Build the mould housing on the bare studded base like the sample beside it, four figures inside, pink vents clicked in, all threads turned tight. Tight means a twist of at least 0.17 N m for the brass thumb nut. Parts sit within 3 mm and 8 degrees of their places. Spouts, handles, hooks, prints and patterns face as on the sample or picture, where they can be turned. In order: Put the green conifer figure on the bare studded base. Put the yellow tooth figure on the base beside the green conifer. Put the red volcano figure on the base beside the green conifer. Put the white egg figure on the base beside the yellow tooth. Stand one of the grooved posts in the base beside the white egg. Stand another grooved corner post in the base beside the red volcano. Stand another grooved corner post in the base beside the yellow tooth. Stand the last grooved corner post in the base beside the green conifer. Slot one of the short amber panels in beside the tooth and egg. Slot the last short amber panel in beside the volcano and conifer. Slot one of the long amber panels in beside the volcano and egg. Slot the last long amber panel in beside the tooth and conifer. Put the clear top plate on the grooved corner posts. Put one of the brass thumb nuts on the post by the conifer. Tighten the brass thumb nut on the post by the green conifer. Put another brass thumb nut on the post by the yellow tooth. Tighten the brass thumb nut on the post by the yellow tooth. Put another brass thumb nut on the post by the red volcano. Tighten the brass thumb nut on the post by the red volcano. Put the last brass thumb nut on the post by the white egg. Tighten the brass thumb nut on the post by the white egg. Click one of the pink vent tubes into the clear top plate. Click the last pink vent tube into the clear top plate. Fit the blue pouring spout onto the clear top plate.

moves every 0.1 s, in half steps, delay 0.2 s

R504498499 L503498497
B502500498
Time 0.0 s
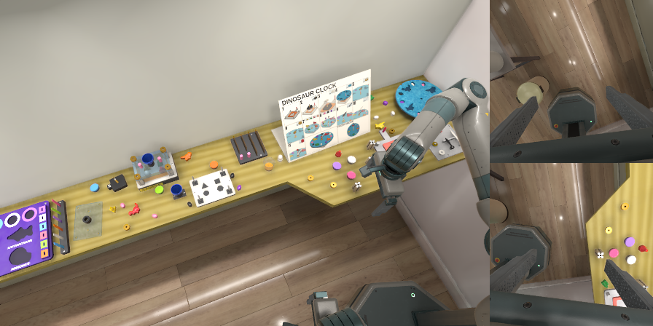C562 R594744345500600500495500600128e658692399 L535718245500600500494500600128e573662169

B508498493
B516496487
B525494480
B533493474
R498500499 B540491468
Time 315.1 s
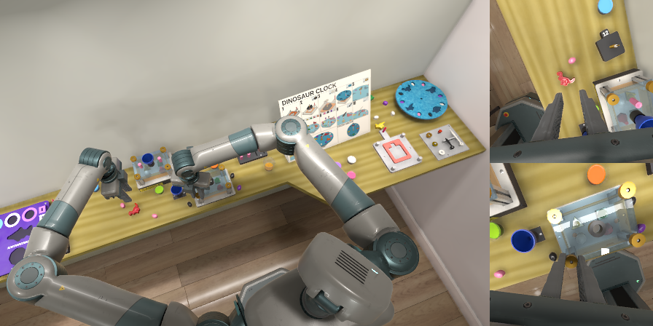C562 R446781360500600500595500468021e529707379 L384768356500600500484500599031e374691272

R503498497500646500500
R503498497500646500500
R503498497500646500500
R503498497500646500500
R503498497500646500500
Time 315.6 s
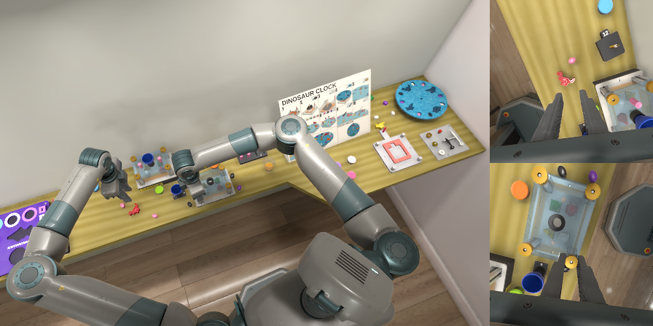C562 R446781360500600500528500404021e529706379 L384768356500600500484500599031e374691272

R503498497500646500500
R503498497500646500500
R504498499500642500500
R504498499500626500500
R504498499500602500500
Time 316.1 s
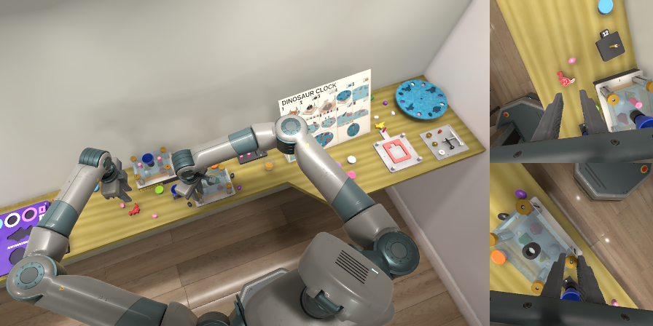C562 R446781360500600500445500417021e529706379 L384768356500600500484500599031e374691272

R504498499500568500500
hold
hold
hold
hold
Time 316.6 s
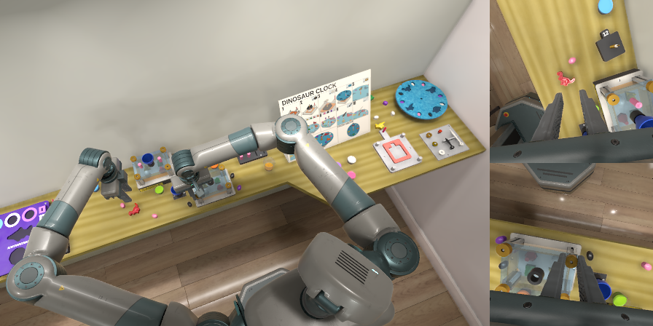C562 R446781360500600500406500465021e529705379 L384768356500600500484500599031e374691272

hold
R504498499500504500510
R504496499
hold
R502492499
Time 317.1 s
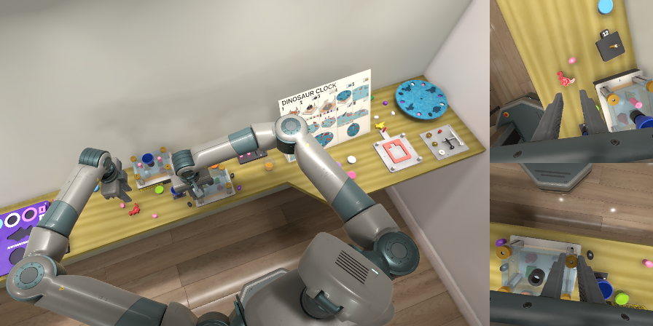C562 R446781360500600500405500467031e529705379 L384768356500600500484500599031e374691272

R502474501500498500500
R507454508500494500500
R518446532500482500500
R533450559500468500500
R546468580500456500500
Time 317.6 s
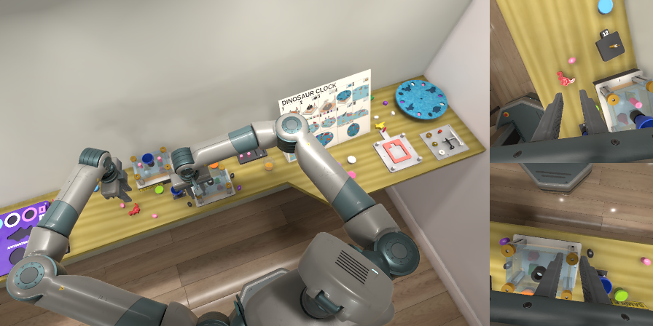C562 R446776361500600500406500465031e530702380 L384768356500600500484500599031e374691272

R555482592500450500500
R559492591500446500500
R561496590500446500500
R564496587500446500500
R568496586500446500500
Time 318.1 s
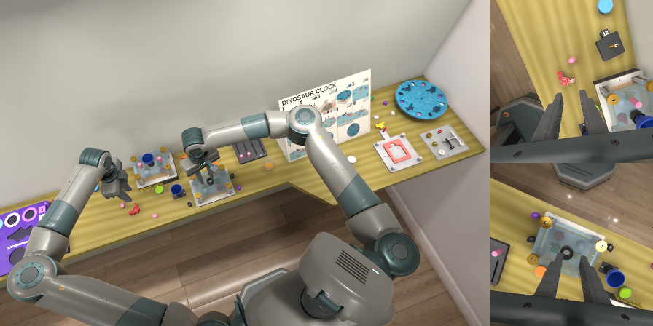C562 R456772378500600500422500438031e541701385 L384768356500600500484500599031e374691272

R572498585500446500500
R573498582500446500500
R577498579500446500500
R580498576500446500500
R583504573502446499500
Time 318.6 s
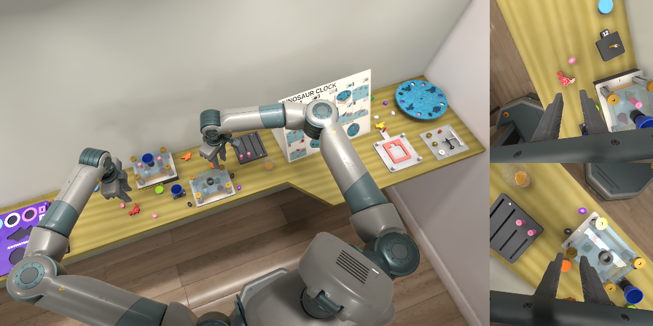C562 R469772394500600500449500414031e554702390 L384768356500600500484500599031e374691271

R584512568502448499500
R569528554500458500500
R550538539500472500500
R529534520500484500500
R513522509
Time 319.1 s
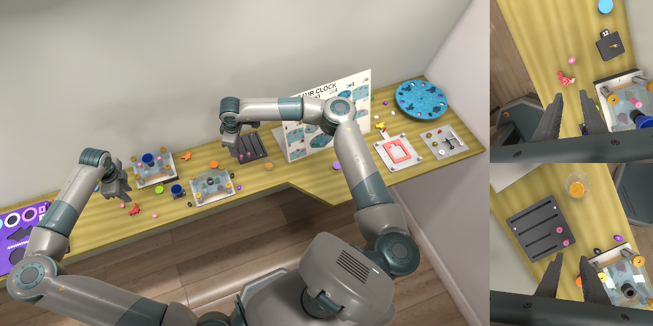C562 R483776406500600500477500403031e567704393 L384768356500600500484500599031e374691271

hold
hold
hold
hold
R512516498500500500496
R518536497
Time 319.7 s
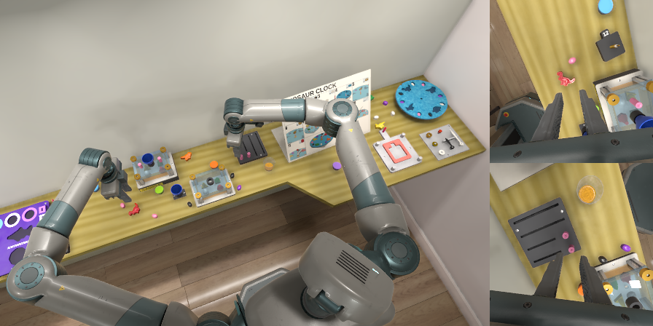C562 R484778407500600500481500402031e568706394 L384768356500600500484500599031e374691271

R520558496
R516568497
R510562497
R504548499
hold
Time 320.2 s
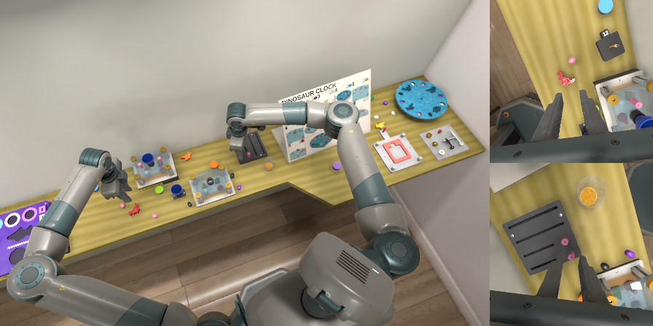C562 R486787407500600500481500402027e570711394 L384768356500600500484500599031e374691271

R501512498
hold
hold
hold
R502500501501500502473
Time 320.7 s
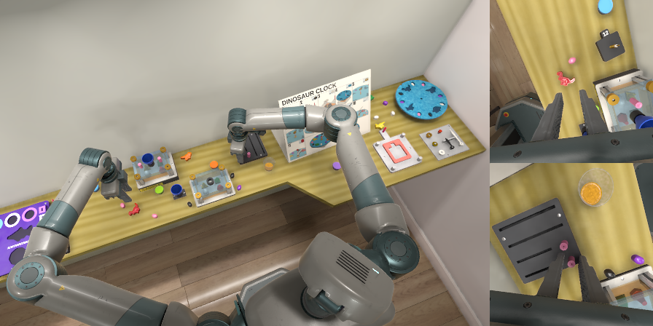C562 R486792407500600500481500402027e570713394 L384768356500600500484500599031e374691271

hold
hold
R503498497500500500500
R503496497
R503490497
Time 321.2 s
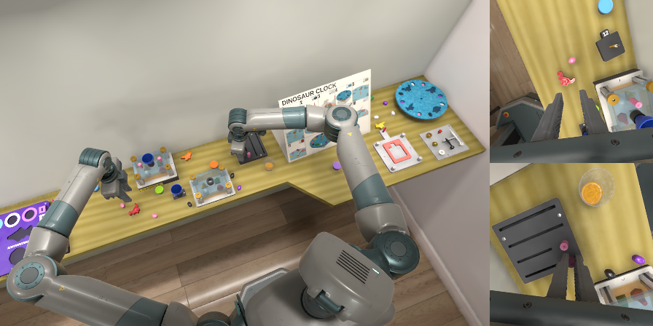C562 R486792407500600500481500402011e570713394 L384768356500600500484500599031e374691271

R501474498
R501454498
R493426492e492456500
R484406482
R461400462
R440410441
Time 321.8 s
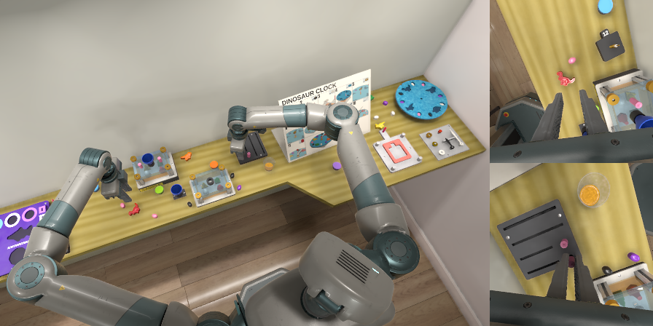C562 R486785407500600500481500402011e570708394 L384768356500600500484500599031e374691271

R422436424
R410462413
R405482408
R402492405
R399496403
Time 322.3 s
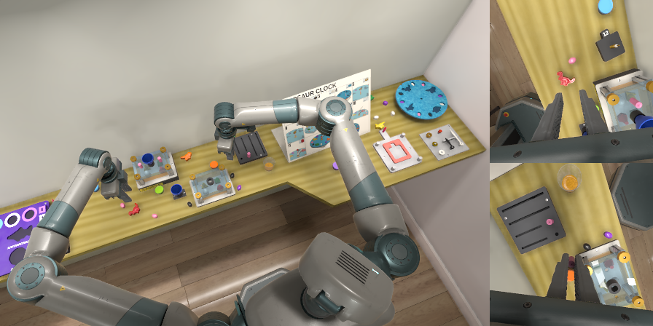C562 R473771395500600500481500402011e556701391 L384768356500600500484500599031e374692271

R402500405
R408508411
R420520422
R443532442
R466538464
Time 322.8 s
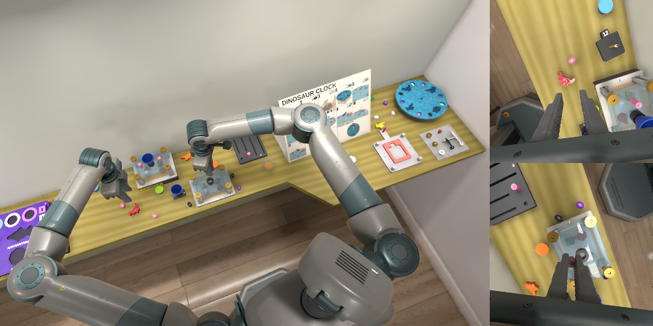C562 R455771379500600500481500402011e540701385 L384768356500600500484500599031e374692271

R484530482
R496518493
hold
R501500498500500500500
hold
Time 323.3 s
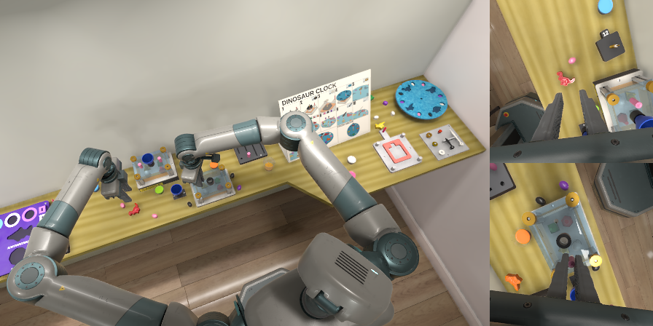C562 R447777372500600500481500402011e532705381 L384768356500600500484500599031e374692272

hold
R504500499
R504502499
R504506499
R504508499
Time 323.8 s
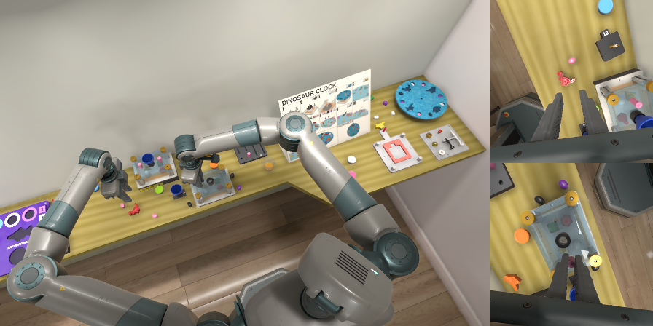C562 R447778372500600500481500402011e532705381 L384768356500600500484500599031e374692272

R504510499
R504510499
R502510499
R502508499
hold
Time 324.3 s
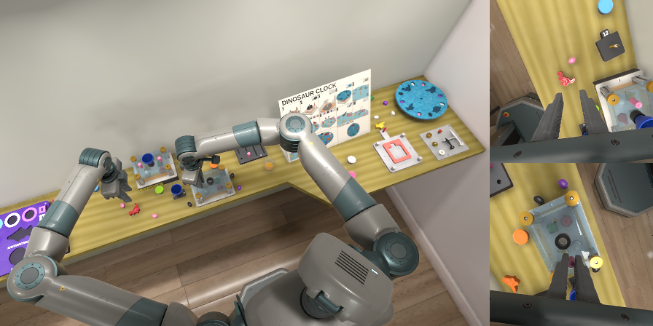C562 R447779372500600500481500402011e532706381 L384768356500600500484500599031e374692272

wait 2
R504508499
R504516499
R504524499
R504530499
R504532499
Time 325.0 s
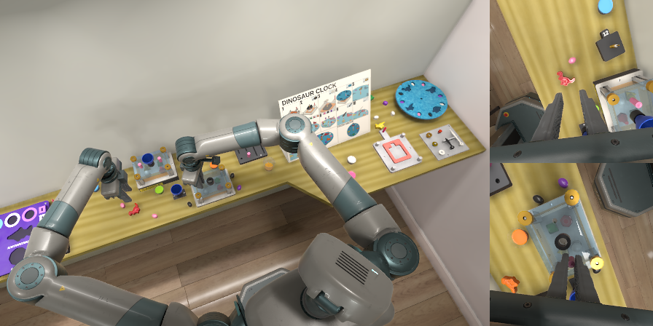C562 R447781372500600500481500402011e532707381 L384768356500600500484500599031e374692272

R504530499
R504522499
R504512499
R504510499
hold
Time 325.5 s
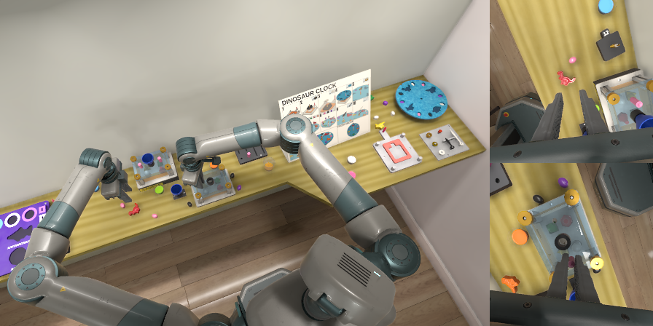C562 R447781372500600501481500402011e532707381 L384767356500600500484500599031e374692272

hold
hold
R504502499
R504494499
hold
hold
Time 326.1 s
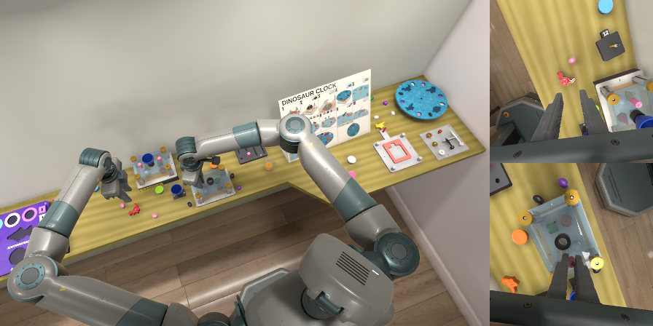C562 R447781372500600500481500402011e532707381 L384768356500600500484500599031e374692272

hold
hold
hold
R502508499
R502520499
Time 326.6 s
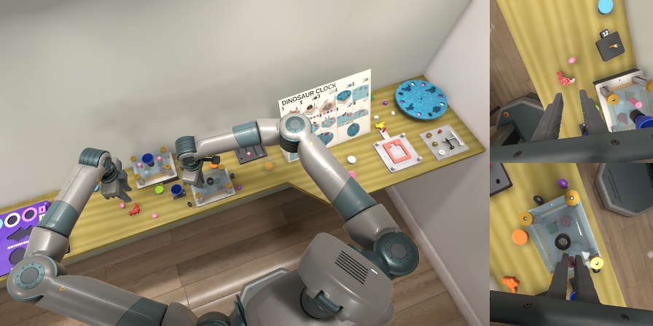C562 R447780372500600500481500402011e532706381 L384768356500600500484500599031e374691271

R501532498
R503538497
R504542499
R504538499
R504526499
